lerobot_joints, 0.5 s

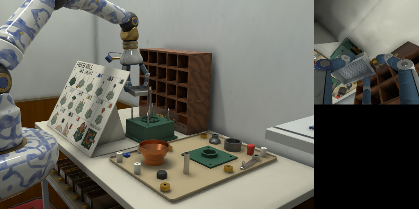R joints -34 41 -24 71 13 69 -7, 594 181 996, 4 -5 -100, 95 32 3, 57, tips 0 -38 146, 28 16 145, -34 20 146. Torso joints 528. Base. Camera -46 -868 1219, 57 79 -23, 81 -58 1
{"j1.pos": -34.2, "j2.pos": 41.2, "j3.pos": -23.9, "j4.pos": 71.1, "j5.pos": 12.9, "j6.pos": 69.0, "j7.pos": -7.0, "grip.pos": 40, "thumb_x.pos": 0.0, "thumb_y.pos": -37.7, "thumb_z.pos": 146.5, "index_x.pos": 28.0, "index_y.pos": 15.9, "index_z.pos": 145.3, "middle_x.pos": -33.7, "middle_y.pos": 20.0, "middle_z.pos": 146.2, "t1.pos": 527.9, "forward.pos": 0.0, "left.pos": 0.0, "turn_left.pos": 0.0}

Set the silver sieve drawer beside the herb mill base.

{"j1.pos": -36.3, "j2.pos": 47.6, "j3.pos": -20.4, "j4.pos": 78.3, "j5.pos": 14.4, "j6.pos": 54.6, "j7.pos": -18.0, "grip.pos": 30, "thumb_x.pos": 0.0, "thumb_y.pos": -25.9, "thumb_z.pos": 143.7, "index_x.pos": 22.0, "index_y.pos": 12.9, "index_z.pos": 144.3, "middle_x.pos": -21.3, "middle_y.pos": 7.9, "middle_z.pos": 142.2, "t1.pos": 526.9, "forward.pos": 0.0, "left.pos": 0.0, "turn_left.pos": 0.0}
